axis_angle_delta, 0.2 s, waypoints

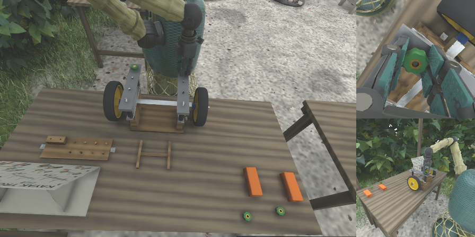R 487 -147 259, 0 0 -100, 100 -3 0, 30. Base. Camera 1063 -436 768, -51 26 -82, 35 93 8

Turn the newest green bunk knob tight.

position: 0.1 0.0 0.0; rotation: -0.01 0.03 1.00 18.4; gripper: 4.4
base: 0.0 0.0 0.0
